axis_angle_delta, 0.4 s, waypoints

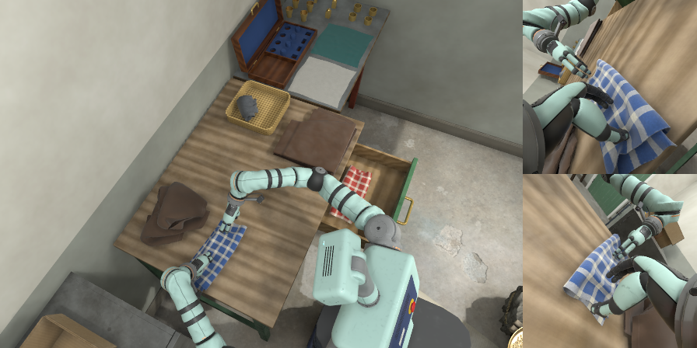R 655 -82 845, 11 2 -99, 9 100 3, 52, tips 12 7 105, 18 72 106, 3 72 105. L 670 100 815, 10 -5 -99, 11 99 -4, 53, tips 12 -6 104, 17 -72 105, 3 -72 105. Base. Camera 250 322 2148, 26 -43 -86, -89 -45 -5

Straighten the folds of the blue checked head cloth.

right position: 0.0 0.0 0.0; gripper: 5.3; thumb: 0.0 0.0 0.0; index: 0.0 0.0 0.0; middle: 0.0 0.1 0.0
left position: 0.1 0.0 0.4; rotation: -0.91 0.42 -0.04 0.1; gripper: 5.5; thumb: 0.1 0.2 0.0; index: 0.1 0.0 0.0; middle: 0.0 0.0 0.0
base: 0.0 0.0 0.0
